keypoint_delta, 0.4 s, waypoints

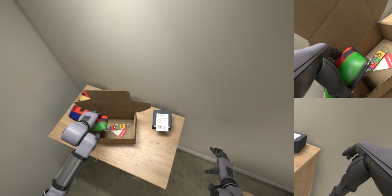R 324 790 107, -18 91 37, 41 -28 87, 96, tips 15 -12 123, 26 105 124, 5 106 125, -16 106 122, -40 102 103. L -282 737 279, -14 99 4, -13 3 -99, 96, tips 12 6 124, 26 -111 122, 5 -101 127, -15 -99 124, -37 -89 109. Base. Camera 1765, 0 85 52, 100 0 0

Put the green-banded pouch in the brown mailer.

R500500500500500501500500501t500500500i500500500m500500500r500500500 L589522505523511542511487512t500486502i500504502m500506501r501506501l499499500 B500500500
